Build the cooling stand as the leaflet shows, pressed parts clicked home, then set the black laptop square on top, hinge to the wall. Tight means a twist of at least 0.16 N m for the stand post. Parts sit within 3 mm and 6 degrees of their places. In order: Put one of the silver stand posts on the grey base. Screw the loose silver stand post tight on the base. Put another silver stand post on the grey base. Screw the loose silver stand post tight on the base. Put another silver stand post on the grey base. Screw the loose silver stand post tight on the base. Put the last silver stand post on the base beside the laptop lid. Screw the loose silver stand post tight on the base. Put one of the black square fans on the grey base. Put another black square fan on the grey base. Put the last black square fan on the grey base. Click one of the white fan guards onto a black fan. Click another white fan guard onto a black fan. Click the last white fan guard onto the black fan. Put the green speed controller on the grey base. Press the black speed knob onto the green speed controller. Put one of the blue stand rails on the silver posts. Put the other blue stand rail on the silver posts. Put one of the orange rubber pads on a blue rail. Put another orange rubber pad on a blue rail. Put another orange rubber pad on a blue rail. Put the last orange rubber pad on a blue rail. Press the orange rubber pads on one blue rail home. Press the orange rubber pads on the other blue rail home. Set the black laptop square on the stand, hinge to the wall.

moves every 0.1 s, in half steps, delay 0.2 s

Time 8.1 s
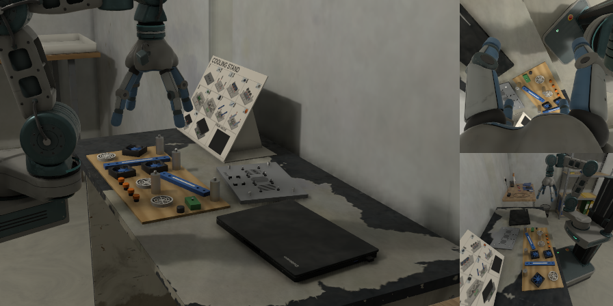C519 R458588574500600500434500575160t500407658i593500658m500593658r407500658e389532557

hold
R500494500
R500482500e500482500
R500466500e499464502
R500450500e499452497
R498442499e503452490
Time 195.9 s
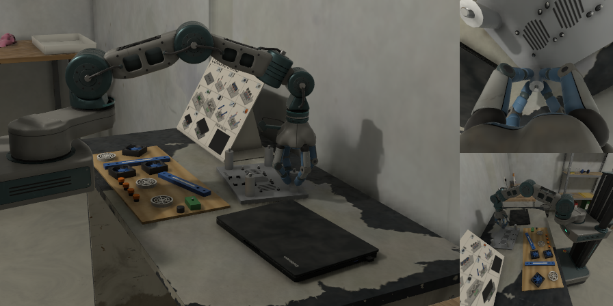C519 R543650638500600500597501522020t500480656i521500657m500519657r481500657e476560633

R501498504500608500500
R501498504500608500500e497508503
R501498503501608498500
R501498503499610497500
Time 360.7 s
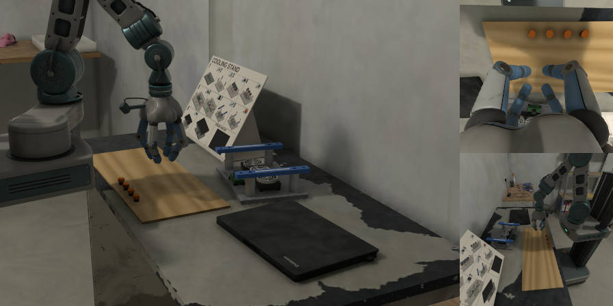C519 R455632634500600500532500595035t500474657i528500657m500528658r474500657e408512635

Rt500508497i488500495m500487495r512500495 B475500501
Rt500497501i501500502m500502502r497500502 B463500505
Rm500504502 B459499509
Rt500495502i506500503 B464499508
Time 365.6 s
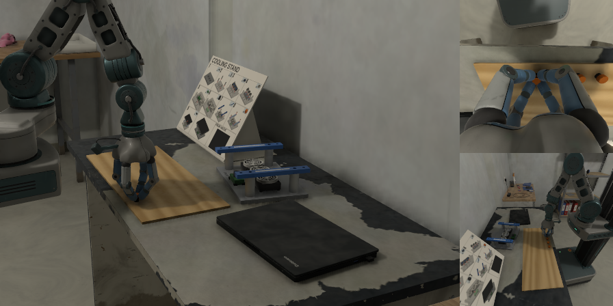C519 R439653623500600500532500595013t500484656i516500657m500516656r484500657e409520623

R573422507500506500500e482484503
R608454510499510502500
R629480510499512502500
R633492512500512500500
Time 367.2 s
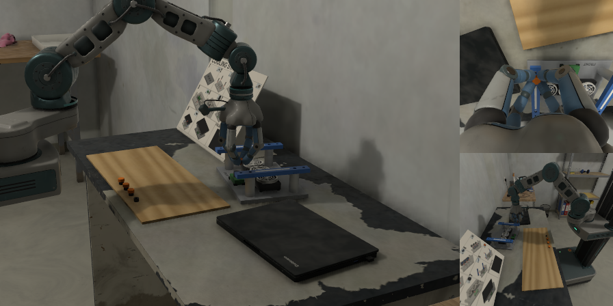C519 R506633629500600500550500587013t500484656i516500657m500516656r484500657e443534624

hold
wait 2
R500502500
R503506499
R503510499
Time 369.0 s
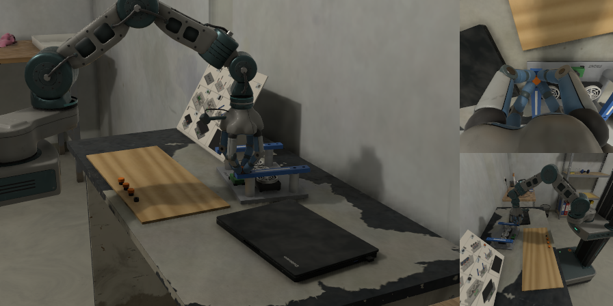C519 R507638629501600500550500587013t500484656i516500657m500516656r484500657e445536623

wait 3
R500500500
R498498499t500507497i485500492m500487494r515500492
hold
R498498499
R500502500
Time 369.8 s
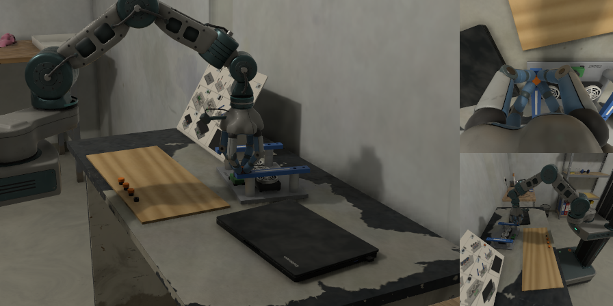C519 R507638629501600500550500587013t500484656i516500657m500516656r484500657e445536623

R500504500
R500508500
R500510500
R500510500
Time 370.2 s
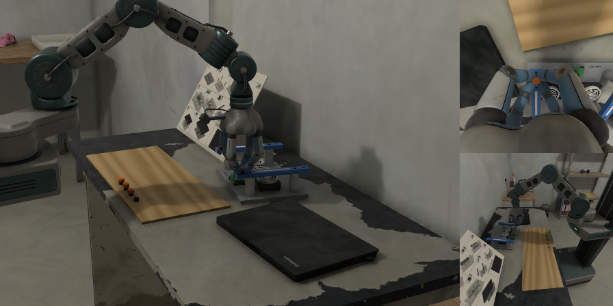C519 R507639629501600500550500587013t500484656i516500657m500516657r484500657e445536623

R500500500
hold
hold
hold
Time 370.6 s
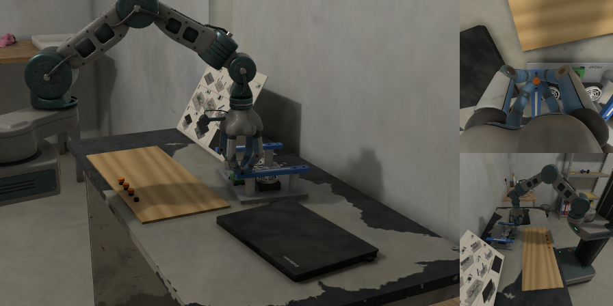C519 R507639629501600500550500587013t500484656i516500657m500516657r484500657e445536623

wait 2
Rt500504498i491500495m500492496r509500495
Rt500501499i498500499m500499499r502500499
Rt500498500i502500500m500502500r498500500
Rt500496500i504500500m500504500r496500500
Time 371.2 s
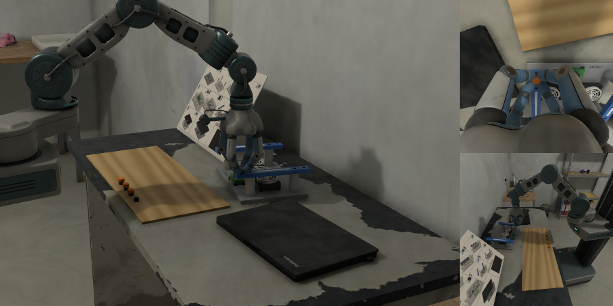C519 R507639629501600500550500587013t500484657i516500657m500517657r484500657e445536623

Rt500493500i507500500m500507500r493500500
Rt500493500i509500500m500507500r492500500
Rt500495501i507500501m500506501r492500501
Ri503500501m500505501r493500501
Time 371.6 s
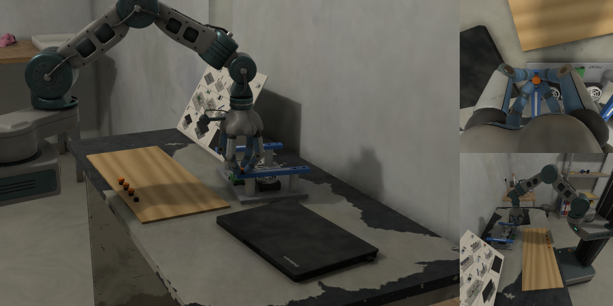C519 R507639629501600500550500587024t500479656i521500657m500521657r479500657e445536623

Rm500501501
Rr500500501
R500492500m500499500r502500500
R500472500
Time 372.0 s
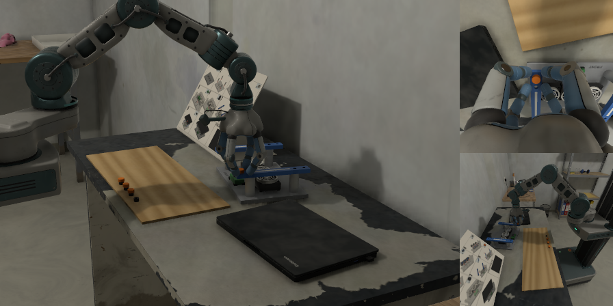C519 R507639629501600500550500587032t500475657i526500658m500526658r472500658e445536623

R480460502
R438462503499496502500r501500500
R399476507499492502500
R380492507500490500500
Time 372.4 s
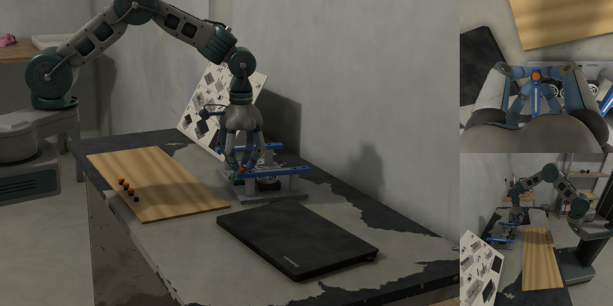C519 R504634629501600500550500587032t500475657i526500658m500526658r474500658e439531624

R375504508500490500500
R375506508499490502500
R375506508499490502500
R375508508499492502500
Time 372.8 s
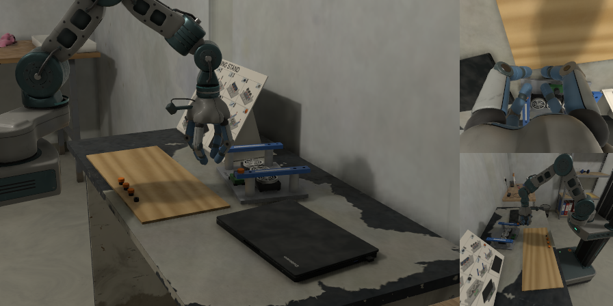C519 R479632630501600500544499590032t500475657i526500658m500526658r474500658e420521626

R377508509499492504500
R380508507499490504500
R389506506499490502500
R406506505499492502500
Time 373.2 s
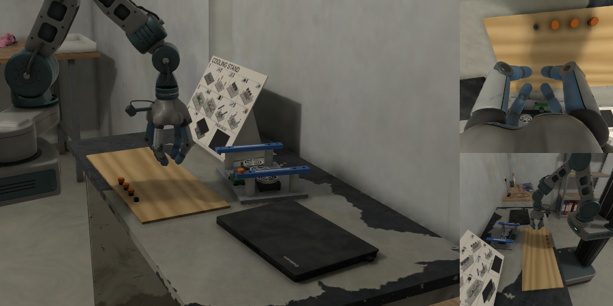C519 R453634632500600500538500593032t500475657i526500658m500526658r474500658e402515627

R429504504e442496502
R454504504499498502500e460502502
R472502501e477502501
R489500501
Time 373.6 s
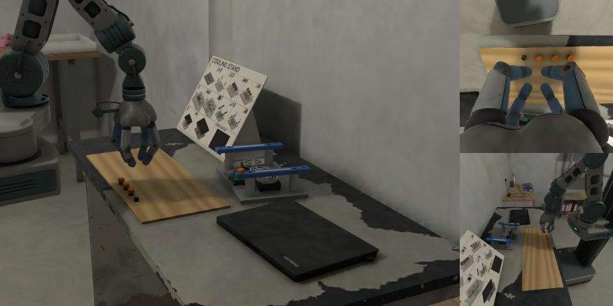C519 R435635633500600500533500594032t500475657i526500658m500525658r474500658e390513627

R498500499
hold
R502500501500498500500
hold
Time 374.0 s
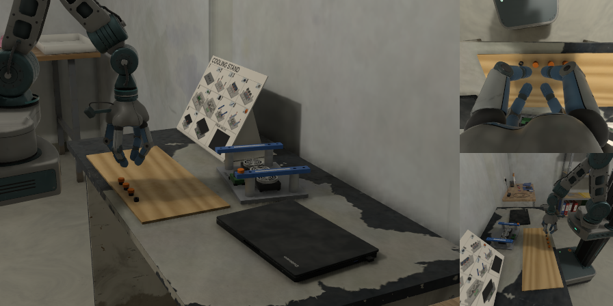C519 R433635633500600500533500594032t500475657i526500658m500525658r474500658e389513627

hold
R501514498
R501530498
R503552499
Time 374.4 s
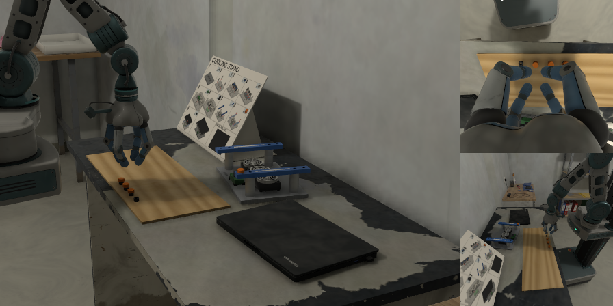C519 R433635633500600500532500595032t500475657i526500658m500525658r474500658e390514627

R503568499500498500500e552534508
R501572498
R500562500
R500544500
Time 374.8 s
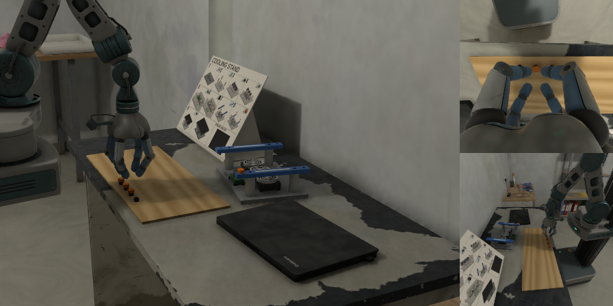C519 R433647633499600500531500595031t500475657i526500658m500525658r474500658e401520628

R500528500
R500512500
hold
hold
